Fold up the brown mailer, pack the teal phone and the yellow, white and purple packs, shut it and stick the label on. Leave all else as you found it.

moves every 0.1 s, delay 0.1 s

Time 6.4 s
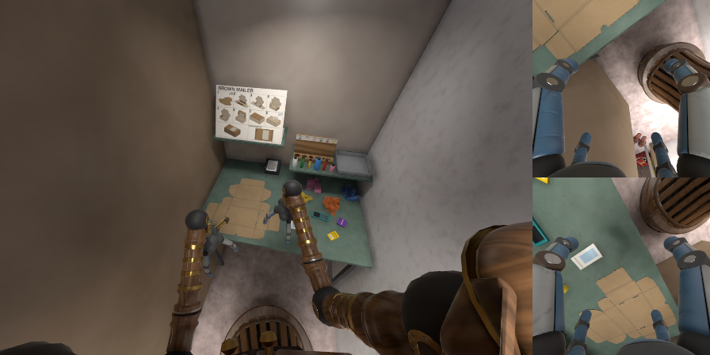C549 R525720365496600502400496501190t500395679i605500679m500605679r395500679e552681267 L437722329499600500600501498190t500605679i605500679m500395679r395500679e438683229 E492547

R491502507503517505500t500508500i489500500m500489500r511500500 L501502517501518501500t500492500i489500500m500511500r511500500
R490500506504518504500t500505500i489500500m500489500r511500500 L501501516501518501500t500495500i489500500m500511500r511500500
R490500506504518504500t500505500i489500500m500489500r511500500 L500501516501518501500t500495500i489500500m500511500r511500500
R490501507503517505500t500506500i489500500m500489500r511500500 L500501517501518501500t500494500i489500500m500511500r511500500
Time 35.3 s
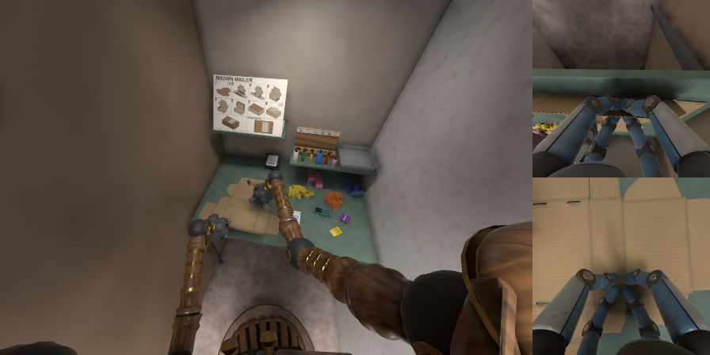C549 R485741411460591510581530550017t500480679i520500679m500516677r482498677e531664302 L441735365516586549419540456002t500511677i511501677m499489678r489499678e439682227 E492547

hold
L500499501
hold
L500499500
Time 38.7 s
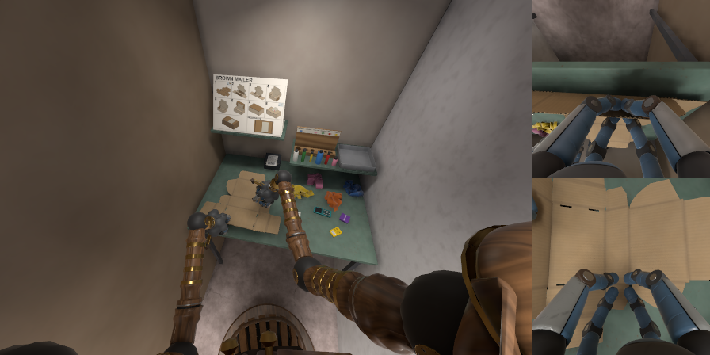C549 R492723403456588520578526556021t500480679i520500679m500520679r480500679e538673286 L442732366515587546419538455002t500511677i510501677m499490678r489499678e439682230 E492547

R521481484507496504500 L500502498
R510492492 Lt499475482
R502498498 L500500499500500500500
hold
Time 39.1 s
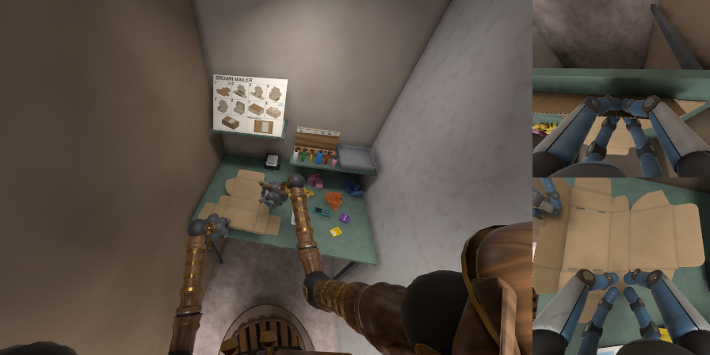C549 R499715397451583527574524563021t500480679i520500679m500520679r480500679e544678277 L441735366516586549419540456002t500511677i510501677m499490678r489499678e439682227 E492547

hold
Lt499476482
R501499498 Lt499476482i467491474
R501499497 L501500498t499476482m503538468
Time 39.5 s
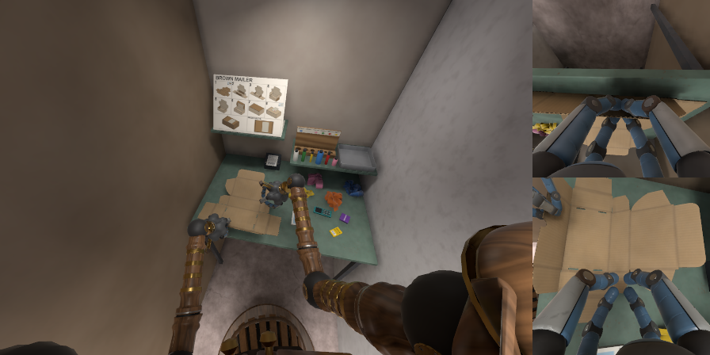C549 R500715397451583526574524563021t500480679i520500679m500520679r480500679e545677277 L441735365516586549419540456002t500511677i510501677m499490678r489499678e439682227 E492547

Lt499476482r538507469
Lt499476482
Lt499476483
Lt499476483
R505498497501499501500 Lt499482488i476496483m502528479r528503480
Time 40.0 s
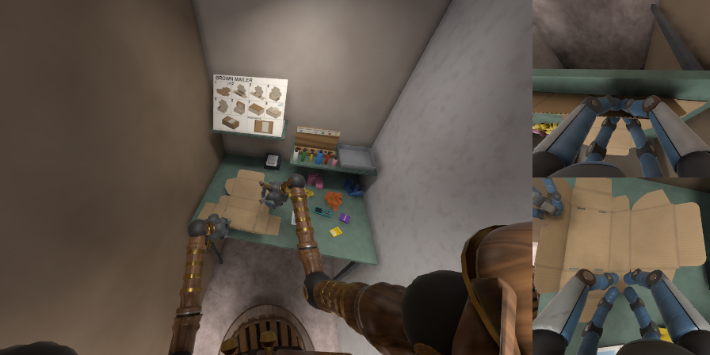C549 R500715397451583526574524563021t500480679i520500679m500520679r480500679e545678277 L441735365516586549419540456001t500510677i510501677m499490678r489499678e439682227 E492547

R524496490506495504500 Lt500495497i493498496m501509495r509502495
R542494483510492506500 Lt500501500i501500500m500499500r499500500
R550494479511491507500 L501499499t500501500i501500500
R551494480512491507500 Lt500501499i501499499m500499499r499500499
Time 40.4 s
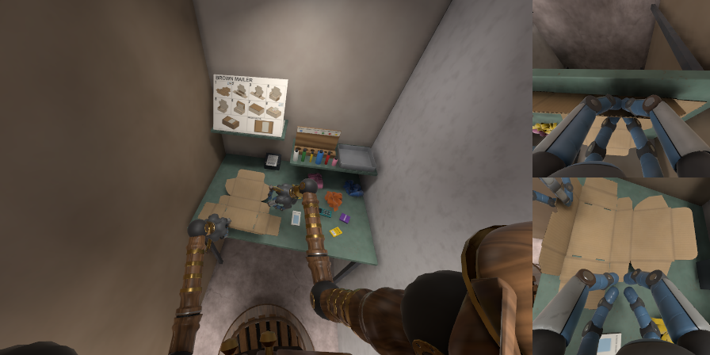C549 R512713392444577530567521571020t500480679i520500679m500520679r480500679e550680270 L441735365516586549420540456006t500513678i512502678m499487679r487499679e440682227 E492547

R550494481512490507500 Lt500501499i502499499m501499499r499501499
R544494482511491507500 Lt500506500i506499500m501493500r493501500
R526497489506495504500 Lt500515501i514499501m501485500r486501500
L499498498501500500500t500520501i519499501m501480500r481501500
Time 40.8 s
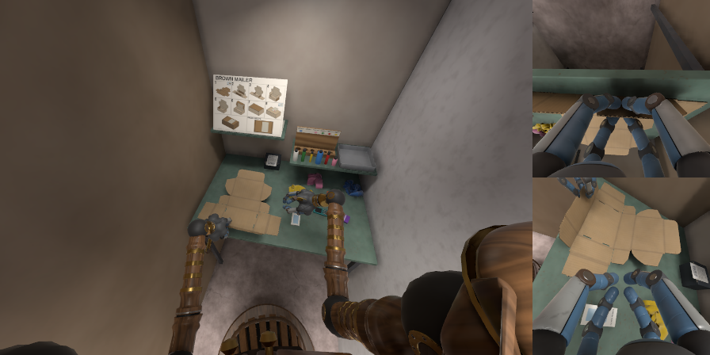C549 R531711385433566534556514582020t500480679i520500679m500520679r480500679e558682260 L441735365516586549419540456015t500517677i517501677m499483678r482500678e439682227 E492547

L498491491502500499500t500513501m500485501r486500501
R499499499 L496484484504500499500i508500501m500492501
L496482482505500499500i503500501
L497480485
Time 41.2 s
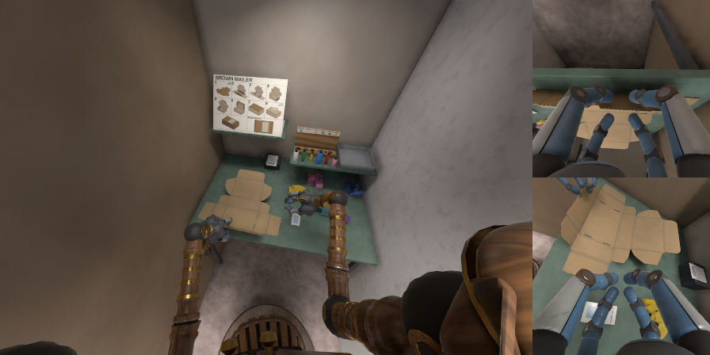C549 R532710384433566534555514582020t500480679i520500679m500520679r480500679e559682260 L440730361516584552420542458048t500534679i533500678m500467678r467500679e440682222 E492547

L499473496496500501500
L502471509489500502500
L505481524485501503500
R500500500 L508494534484501504500
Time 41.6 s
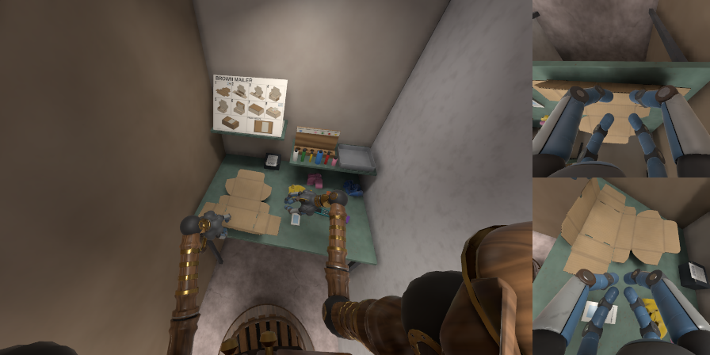C549 R532710385433566534555514582020t500480679i520500679m500520679r480500679e559682261 L440720362515588545419537454048t500534679i533500679m500466678r466500679e439682226 E492547

L509499538484501505500
L509501538484501505500
L509506536484501505500
L507514533485501505500
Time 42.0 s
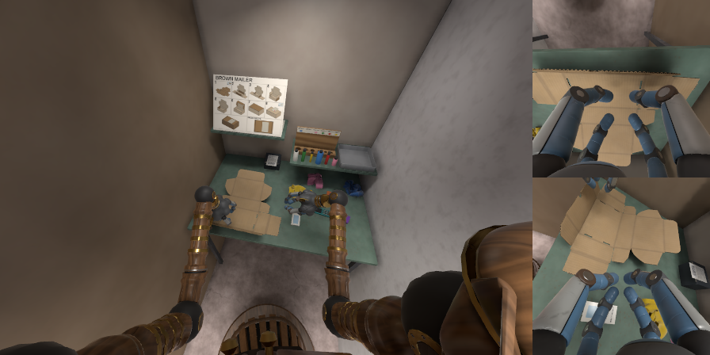C549 R532710384433566534555514582020t500480679i520500679m500520679r480500679e559682259 L444721377509597522416519449048t500534679i533500679m500466678r466500679e437679256 E492547

L504524524488500504500
L502531516491500504500
L500533510493500504500
L500530507495500503500
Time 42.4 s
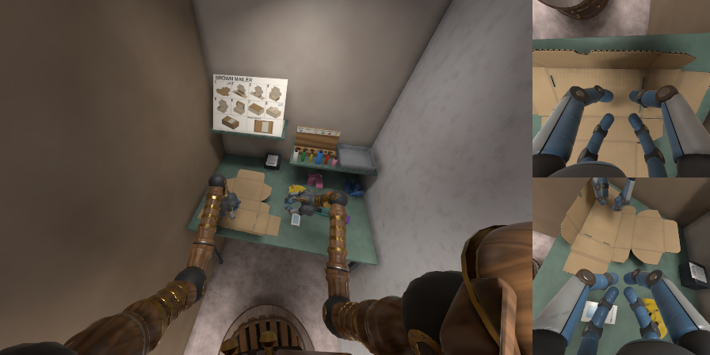C549 R532710384433566534555514582020t500480679i520500679m500520679r480500679e559682259 L446733386502600503415504447048t500534679i533500679m500466678r466500679e437671278 E492547

L500522503
L499514500500500501500
L499511498
L500510498
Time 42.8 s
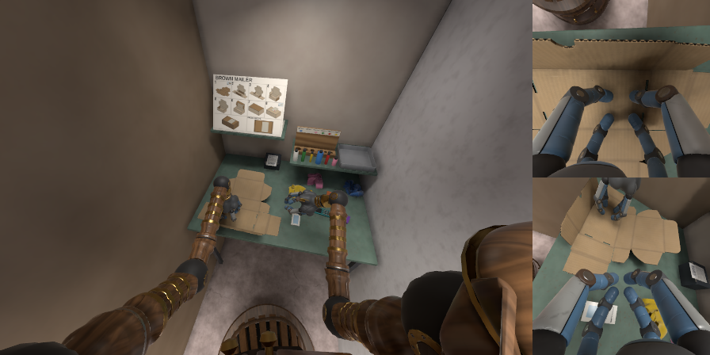C549 R532710384433566534555514582020t500480679i520500679m500520679r480500679e559682259 L445742388500600499415499447048t500534679i534500679m500467678r467500678e438668284 E492547

L500511498
hold
Lm500499501
Li500499501
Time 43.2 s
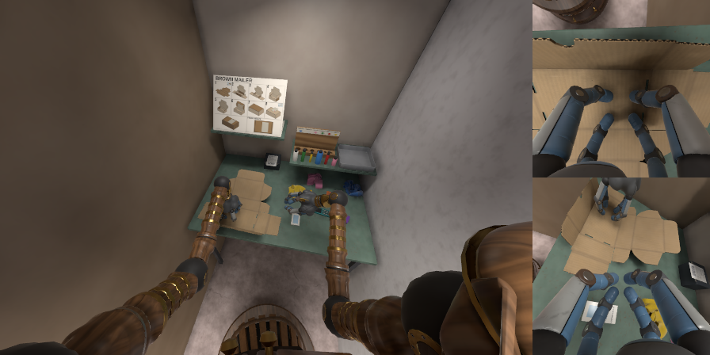C549 R532711385433566534555514582020t500480679i520500679m500520679r480500679e558682261 L445742390499600500415499447048t500534678i534501678m500467678r467500678e437668286 E492547

Lt500500501r498500501
Lm499499502
R498499500
R498500501 Lm499498502
Li501498501
Lr497499501
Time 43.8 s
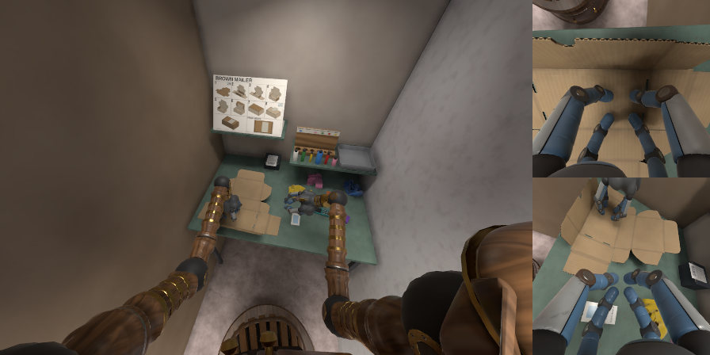C549 R531711385433566534555514582020t500480679i520500679m500520679r480500679e558682261 L445742390499600499415499447047t500534679i534501679m500467678r467500678e437668286 E492547

Lm499497502
hold
Rt500494502i506500502m500505502r494500502 Li501497501
Rt500471508i529500508m500529508r471500508 Lr497499501
Rt500444508i561500507m500561507r439500507 Lm499496502r497499501
Rt500432500i569500501m500570501r431500501 Lr497500502
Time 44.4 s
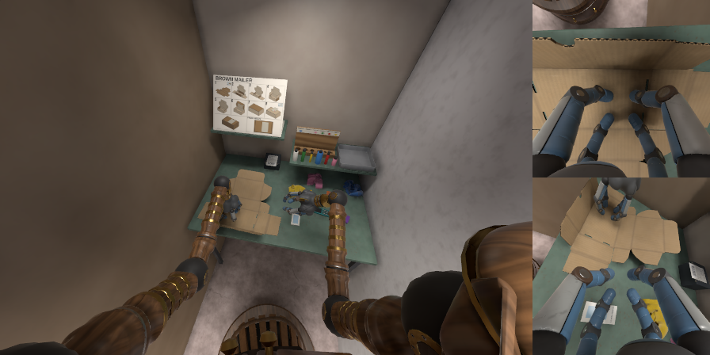C549 R531711385433566534555514582057t500460685i537500685m500537685r462500685e558682261 L445742390499600499415499447047t500534679i534501679m500467678r466500678e438668286 E492547

Rt500449495i561500492m500561492r439500492 Li501497502
Rt500466491
Lr497500502
Rt500492497 Li501496501m499496502
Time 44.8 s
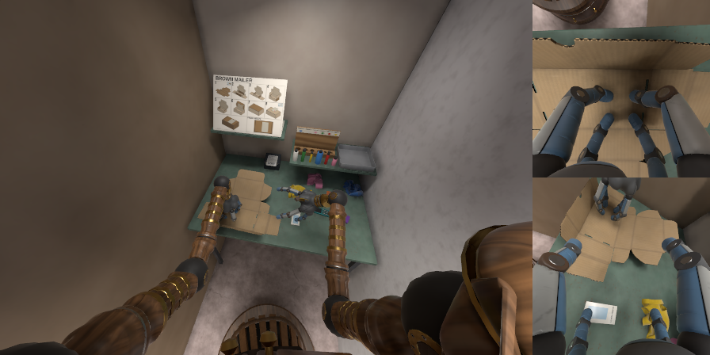C549 R531711385433566534555514582193t500394680i607500680m500607680r393500680e558682261 L445742390499600500415499447047t500534679i533501679m500467679r466500679e438668286 E492547

Lm499495502
hold
Rt500498499i498500500m500498500r502500500
Rt500488494i492500502m500491502r507500502
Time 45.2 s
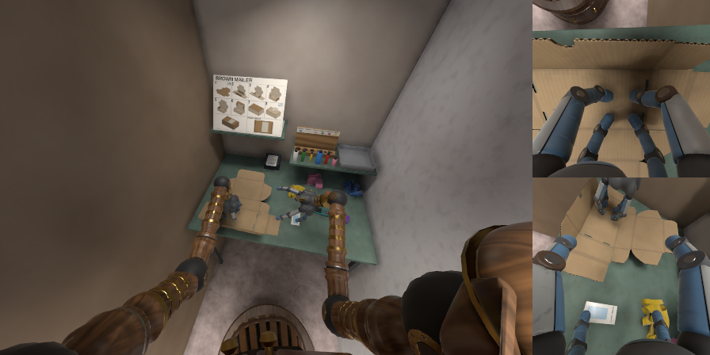C549 R531711385433566534555514582195t500390679i609500679m500609679r390500679e558682261 L445742390500600500415499447047t500534679i533500679m500467679r467500679e437668286 E492547

Ri483500505m500491502r517500505 Li502496502
Ri482500505m500491502r518500505 Li502496502m498495503
Ri482500504m500493501r518500504 Li502496502
Ri482500503m500493501r518500503 Li502496501m498494503
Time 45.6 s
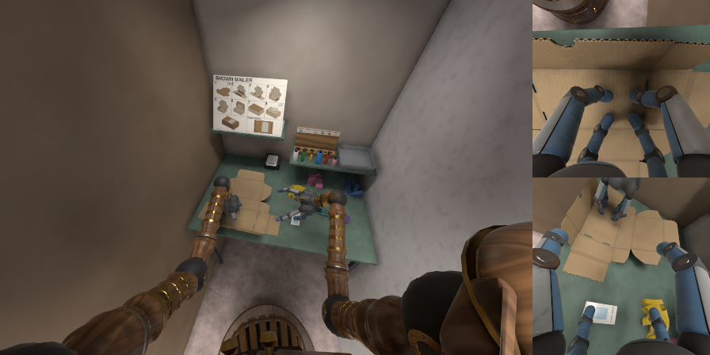C549 R531711385433566534555514582195t500378673i592500684m500599681r407500684e558682261 L445742390500600500415499447047t500534679i533500679m500467679r467500679e437668286 E492547

Ri482500502m500494500r518500502 Lt500500499
Ri482500501m500495500r518500501 Lm498494502
Ri482500500m500495500r518500500 Lr496500502
Ri482500499m500495499r518500499 L499511497500500500500m498493502
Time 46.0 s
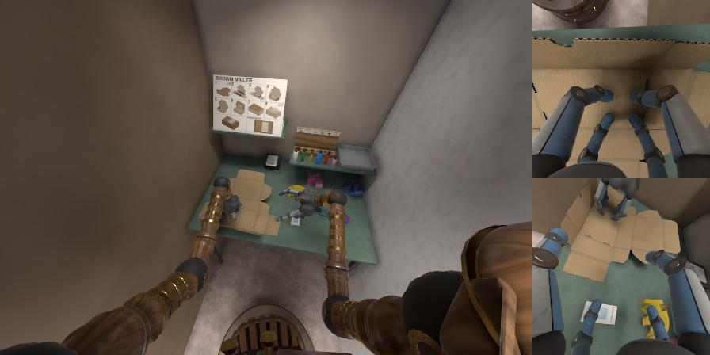C549 R531711385433566534555514582194t500378673i570500686m500591681r430500686e558682261 L445742390500600500415500447047t500534678i534500679m501467679r467500679e437668286 E492547

Rt500498499i482500498m500495499r518500498 Lt500500501
Rt500497499i483500497m500495499r514500498
Rt500497498i483500496m500494499r510500497 Lm498493503
Rt500497499i483500496m500494499r507500497 Lr495501502
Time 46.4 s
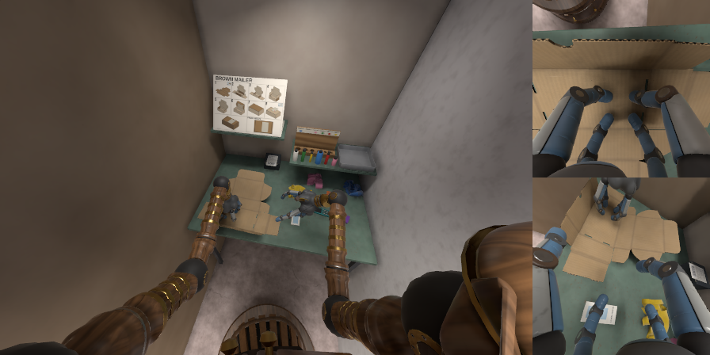C549 R531711385433566534555514582190t500375672i548500684m500585680r450500684e558682261 L445742389500600500415500447047t500533679i534499679m500466679r467499679e437668286 E492547

R491506505499500502500t500497499i484500495m500494499r506500497 L500511498
R478516514496501505500t500497499i484500494r506500497
R470522520494502506500i484500493r505500497 L501511499
R469523522494502506500i486500494 Lr494501502
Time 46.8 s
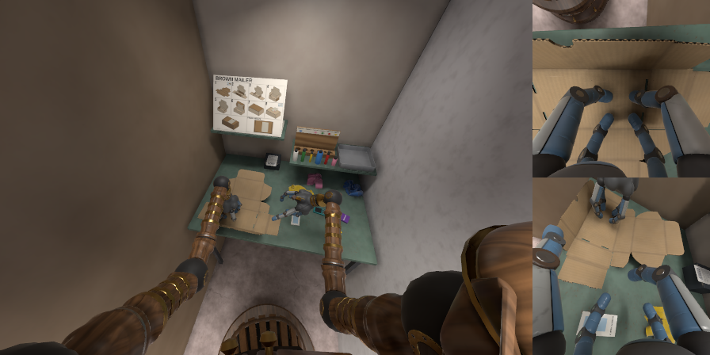C549 R525715389430564531555521581187t500371670i527500677m500578679r458500680e557681264 L445742390500600500415500447047t500533679i534500679m500466679r467500679e437668286 E492547

R470523521495502506500i488500495 L500511498t500501500m497493503
R470523520495502507500i489500496
R469523520495502506500i489500496
R469522520495503506500i489500495 Li502497502
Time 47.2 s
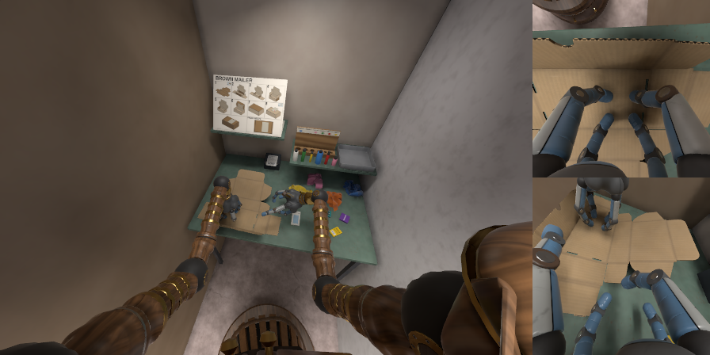C549 R511726398424558527554533578187t500371670i512500671m500578679r460500679e552679274 L445742390500600500415500447048t500534679i534500679m500467679r467500679e438668286 E492547

R470518518496502504500i489500494
R472511513498501502500i489500494e486493518 Lm497492503
R473506510i490500494 Li503497502r494500502
R474503507i490500493
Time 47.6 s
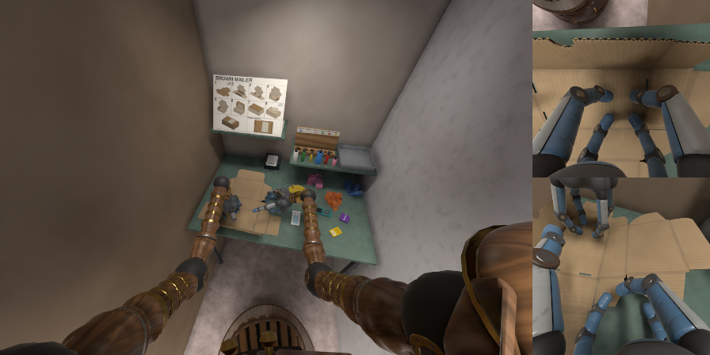C549 R498733405421555526552541575187t500371670i499500664m500578679r461499678e547676284 L445742389500600500415500447048t500534679i534500679m500467679r467500678e438668286 E492547

R477501506i490500493r499502501 Lt500501501
R478500505r498503502 Lr493500503
R481494501500501500500r497504502
R486486496m500498499r496505502 Lt500501501
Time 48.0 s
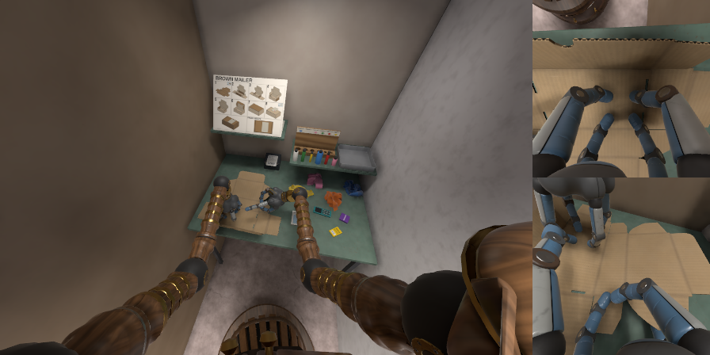C549 R488733408421556526553541574187t500371670i488500657m500578679r461500679e543674287 L445742389500600500415500447048t500534679i534500679m500467679r467500678e438668286 E492547

R489481492m501497499r496504501
R490479490m501497499r500499499 Lm497491504
R489482488r502497499
R487485486m501500501
